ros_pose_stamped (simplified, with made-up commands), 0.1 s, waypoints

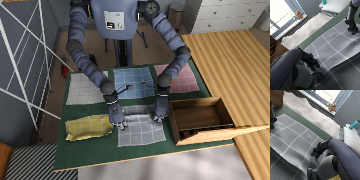R 698 129 18, -1 18 -98, 94 33 5, 34, tips 14 21 125, 24 68 125, 6 73 127, -10 40 66, -21 39 60. L 648 296 16, 4 -10 -99, -99 -11 -3, 15, tips 15 -32 124, 24 -61 125, 6 -61 125, -10 -40 66, -21 -39 60. Base. Camera 1029 219 799, -57 -5 -82, -10 100 0
right_pose: {position: {x: 0.6979, y: 0.1286, z: 0.0176}, orientation: {x: -0.575, y: -0.813, z: -0.069, w: 0.057}}
right_gripper: {position: 0.0343}
right_thumb: {thumb_x: 0.0144, thumb_y: 0.0210, thumb_z: 0.1246}
right_index: {index_x: 0.0237, index_y: 0.0680, index_z: 0.1254}
right_middle: {middle_x: 0.0064, middle_y: 0.0727, middle_z: 0.1268}
right_ring: {ring_x: -0.0103, ring_y: 0.0398, ring_z: 0.0658}
right_little: {little_x: -0.0214, little_y: 0.0388, little_z: 0.0597}
left_pose: {position: {x: 0.6478, y: 0.2962, z: 0.0155}, orientation: {x: 0.745, y: -0.665, z: 0.050, w: 0.022}}
left_gripper: {position: 0.0147}
left_thumb: {thumb_x: 0.0150, thumb_y: -0.0316, thumb_z: 0.1244}
left_index: {index_x: 0.0238, index_y: -0.0615, index_z: 0.1251}
left_middle: {middle_x: 0.0061, middle_y: -0.0610, middle_z: 0.1248}
left_ring: {ring_x: -0.0097, ring_y: -0.0404, ring_z: 0.0664}
left_little: {little_x: -0.0211, little_y: -0.0387, little_z: 0.0595}
base: {forward: 0.0000, left: 0.0000, turn_left: 0.000}

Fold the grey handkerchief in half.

right_pose: {position: {x: 0.6999, y: 0.1288, z: 0.0256}, orientation: {x: -0.573, y: -0.815, z: -0.070, w: 0.059}}
right_gripper: {position: 0.0320}
right_thumb: {thumb_x: 0.0149, thumb_y: 0.0237, thumb_z: 0.1246}
right_index: {index_x: 0.0237, index_y: 0.0682, index_z: 0.1255}
right_middle: {middle_x: 0.0069, middle_y: 0.0704, middle_z: 0.1261}
right_ring: {ring_x: -0.0094, ring_y: 0.0399, ring_z: 0.0653}
right_little: {little_x: -0.0207, little_y: 0.0391, little_z: 0.0582}
left_pose: {position: {x: 0.6479, y: 0.2963, z: 0.0135}, orientation: {x: 0.745, y: -0.665, z: 0.046, w: 0.029}}
left_gripper: {position: 0.0000}
left_thumb: {thumb_x: 0.0151, thumb_y: -0.0354, thumb_z: 0.1242}
left_index: {index_x: 0.0238, index_y: -0.0579, index_z: 0.1252}
left_middle: {middle_x: 0.0061, middle_y: -0.0577, middle_z: 0.1248}
left_ring: {ring_x: -0.0098, ring_y: -0.0404, ring_z: 0.0664}
left_little: {little_x: -0.0208, little_y: -0.0386, little_z: 0.0595}
base: {forward: 0.0006, left: 0.0000, turn_left: -0.001}
